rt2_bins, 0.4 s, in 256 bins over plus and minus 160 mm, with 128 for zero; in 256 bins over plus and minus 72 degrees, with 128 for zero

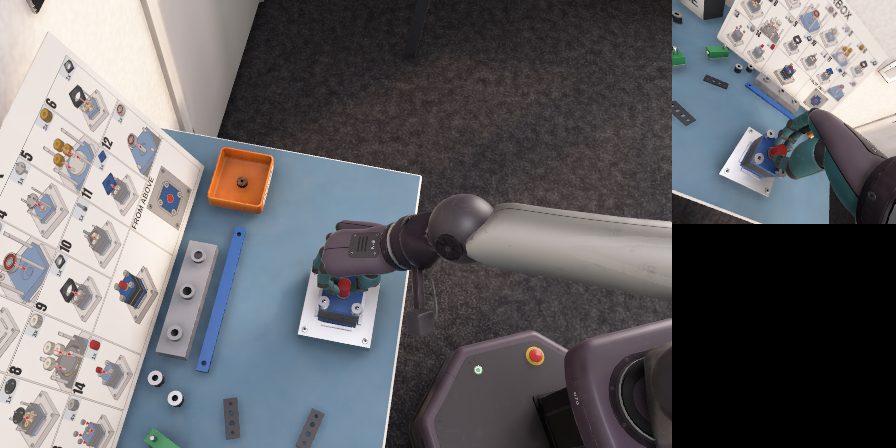R 460 -245 120, 0 0 -100, 91 -42 0, 10, tips 15 33 124, 24 58 125, 6 58 125, -11 43 56, -22 42 51. Base. Camera 584 14 925, -15 -40 -91, -97 24 6

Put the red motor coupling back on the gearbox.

0 128 128 123 129 128 128 255 128 128 128 128 128 128 128 128 128 128 128 128 128 128 128 128 128 128
